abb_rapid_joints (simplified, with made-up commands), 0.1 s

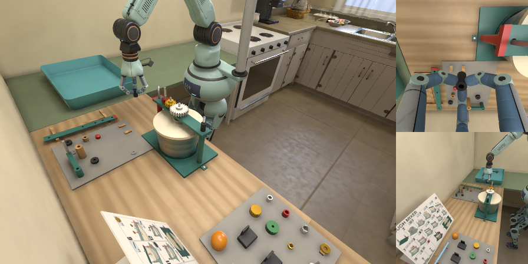R joints -8 26 105 -1 43 -51, 478 67 200, 1 0 -100, 50 87 0, 14, tips 0 -16 132, 13 7 131, -13 8 132. Torso joints 306. Base. Camera 828 817 661, -55 -53 -64, -74 67 7
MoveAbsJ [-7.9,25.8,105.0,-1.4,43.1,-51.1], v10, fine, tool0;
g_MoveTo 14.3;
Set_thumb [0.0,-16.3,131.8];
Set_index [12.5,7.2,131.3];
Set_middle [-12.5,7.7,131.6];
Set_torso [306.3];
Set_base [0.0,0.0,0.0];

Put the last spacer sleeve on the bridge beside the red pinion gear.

MoveAbsJ [-12.3,19.2,106.0,-1.4,49.2,-46.9], v400, fine, tool0;
g_MoveTo 0.0;
Set_thumb [0.0,-8.2,126.5];
Set_index [3.2,1.3,124.4];
Set_middle [-1.6,0.4,123.5];
